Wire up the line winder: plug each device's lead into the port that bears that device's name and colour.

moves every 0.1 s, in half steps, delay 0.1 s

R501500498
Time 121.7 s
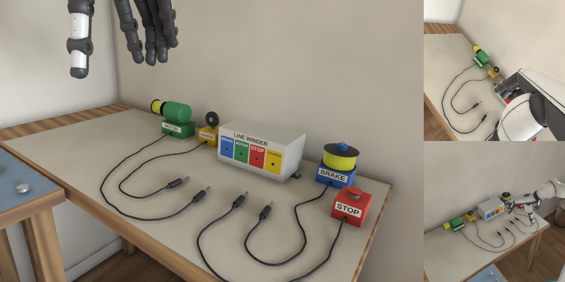C522 R469516373501600500531500595136t521485675i530648677m506649678r482650673l460647646e424441244

B505500500
B518501500
B534503500
B545504500
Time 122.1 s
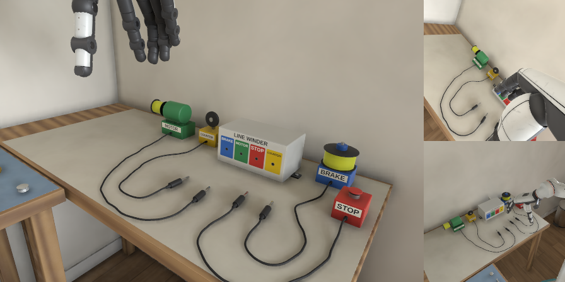C522 R470515377501600501531499595136t521484675i530648677m506649678r482650673l460647646e425441247

R502502507 B547504500
B540503500
B526502499
hold
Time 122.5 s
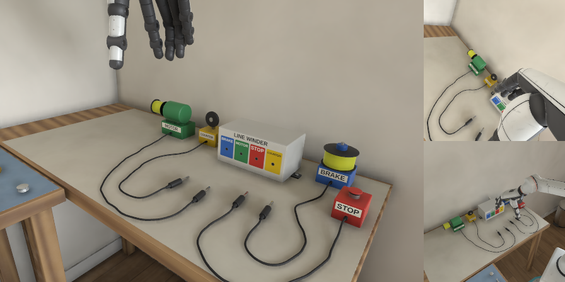C522 R475516397500600499531501595136t521484675i530649677m506649678r482650673l460647646e429441266

hold
hold
hold
hold
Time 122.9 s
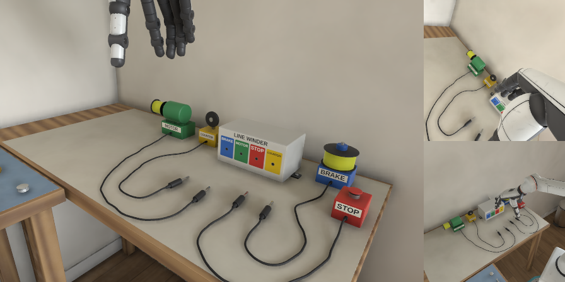C522 R475515396501600500531500595136t521484675i530649677m506649678r482650673l460647646e430441268

hold
hold
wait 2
Ri501500500m501500500r500485502l500497502
Ri503500500m502500500r501441491l502469509
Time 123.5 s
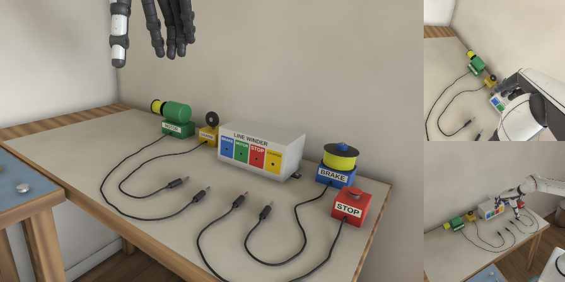C522 R475516397501600500531500595136t521484675i530649677m506649678r482650673l460647646e430441269

Ri503500500m503500500r502417458l509424494
Rr503433425l510415454
Rr502471437l506449436
Rl501487453
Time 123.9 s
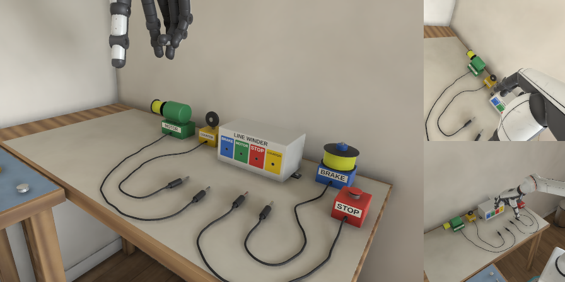C522 R475516397501600500531500595136t521484675i533648677m509649678r484561627l468567636e430441269

Rl500502483
Ri501498501r501500497l501502492
R504508499500510500500t500506501i501491501m500494500
R509520498500524500500t500511502i500486501m500488500
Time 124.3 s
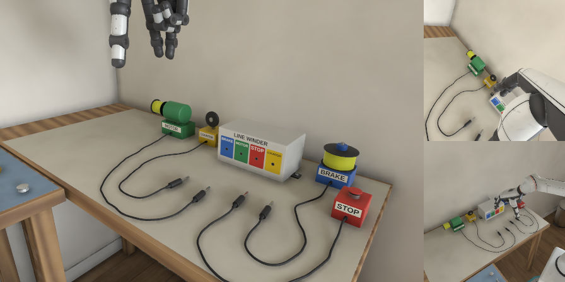C522 R475516397501600500531500595136t521484675i533648677m509649678r486557595l469555588e430441268

R513530500500532500500t500512501i500489500m500488500
R516534501500536500500t500512500i500490500m500488500
R519540499500536500500t500510500i500489500m500488500
R519546499501534498500t500511500i500489500m500488500
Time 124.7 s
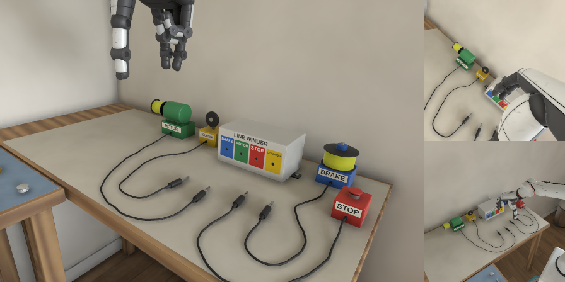C522 R478522397500600500552500586113t522499677i534632678m509635678r486557594l470556585e431441269

R521552498499534498500t500511500i500490500m500488500
R523552501501536498500t500510500i500489500m500488500
R525552499501536498500t500510500i500489500m500488500
R525554499499536498500t500510500i500489500m500488500
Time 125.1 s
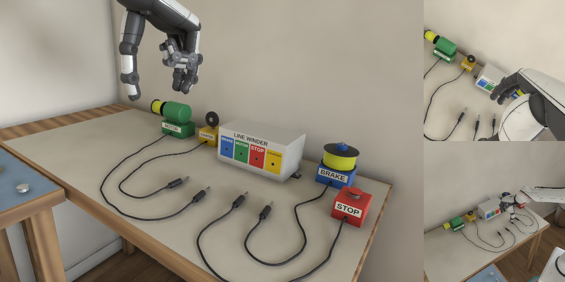C522 R482532397500600500573500569084t522512677i534617678m509619678r486557594l470556585e433440275

R525554501498536499500t500510500i500488500m500488500
R523554501500534500500t500509500i500487500m500488500
R523554499501534498500t500510500i500487500m500488500
R523552499501536498500t500510500i500487500m500488500
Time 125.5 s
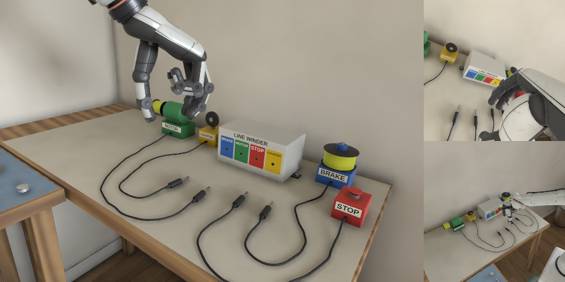C522 R488545397499600500588501547056t522525677i534601678m509603678r486557594l470556585e436440285

R523552499501536498500t500511500i500493500m500489500
R523554499499534498500t500511500i500494500m500495500
R521556498498536499500t500511500m500496500
R521554500500536500500t501510497i499493498m500494498r499501498l500500498
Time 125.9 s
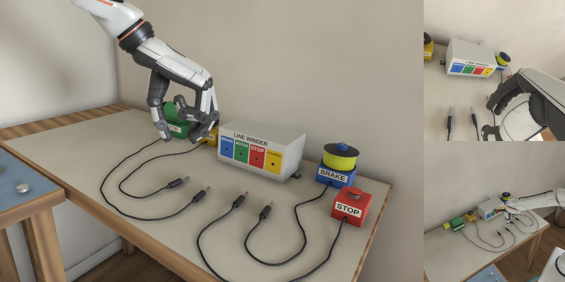C522 R493557397500600500598500521030t522538677i534589679m509589678r486557594l470556585e440441298

R519554499500536500500t500502500i500500499m500498500r499500500l500500499
R517552499501534498500t500504499i500499499m500498499
R517550499499534498500t501515496i499494498m500494497r500500497l500500498
R513544498500534500500t499500501i500501501m500502501r500501500l500500501
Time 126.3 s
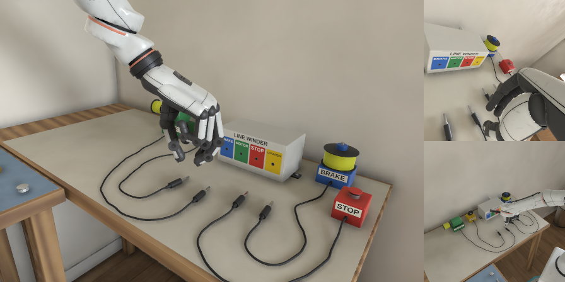C522 R497569398500600500600500493019t522546676i533586677m509586677r486557594l470556584e443445312

R509540498500536500500t499495502m500504502r500500501
R509534498500534500500l501500502
R506528500500534500500
R505522497500536500500
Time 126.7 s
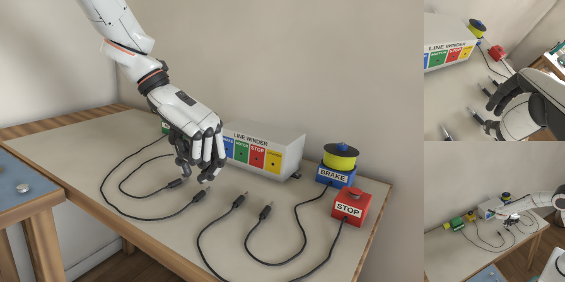C522 R499578398500600500594500467019t521547677i533586678m509587678r486557594l469556585e446450324

R502512499500524500500
R501504498500510500500
hold
hold
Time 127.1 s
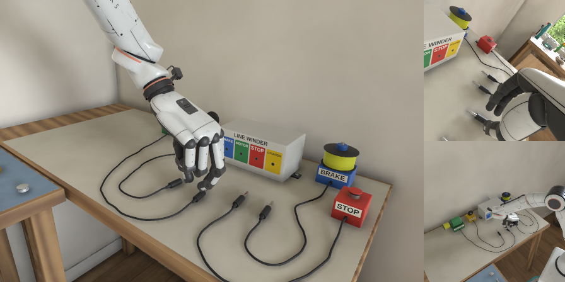C522 R500582398500600500586500450020t521546677i533587678m509587678r486557594l470556585e448454330

hold
hold
hold
R501496496
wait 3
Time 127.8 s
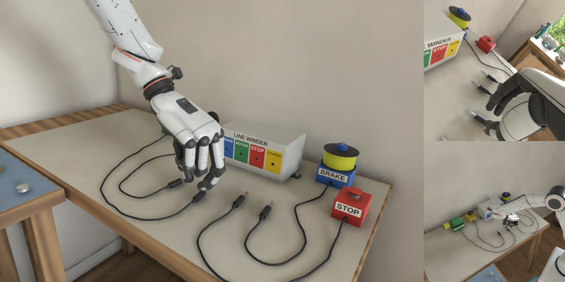C522 R500582397500600500587500450020t521546677i533587678m509587678r486557594l470556585e448454330

R501500498
R501504498
R502508499
R502508499
R502508501
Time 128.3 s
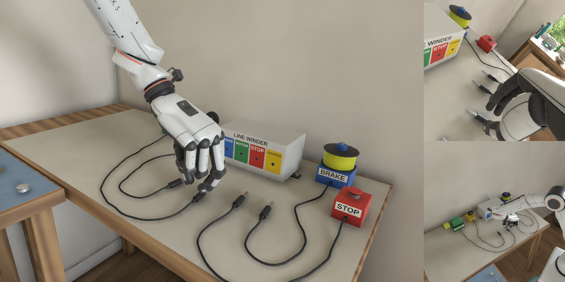C522 R501583398500600500587500450020t521546677i533587678m509587678r486557594l470556585e448454331

R500508500
R500510500
R502510499
R502510499
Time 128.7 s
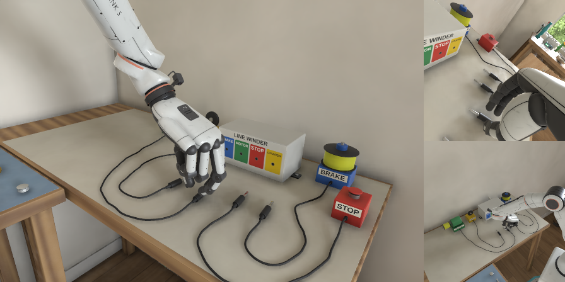C522 R501586398500600500587500450020t521546677i533587678m509587678r486557594l470556585e449455332

R502508501
R502508501
R502508499
R501508498
